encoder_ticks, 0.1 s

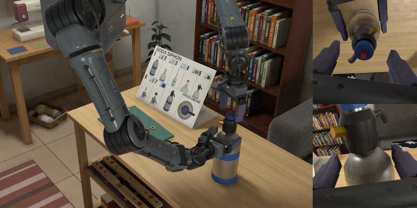R joints 27 19 -85 62 24 26 -137, 475 70 987, 52 85 -7, 85 -52 0, 94. L joints 99 9 -133 90 -49 9 -153, 481 80 1089, 0 1 -100, -59 81 1, 88. Torso joints 678. Base. Camera 438 -1180 1847, -16 85 -51, 98 18 0
2353,2259,1076,2751,2317,2339,491,94,3176,2152,539,3076,1489,2148,307,88,678,0,0,2048

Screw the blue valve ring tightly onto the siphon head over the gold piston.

2338,2326,1068,2825,2331,2334,486,94,3214,2178,555,3140,1470,2145,329,94,678,0,0,2048
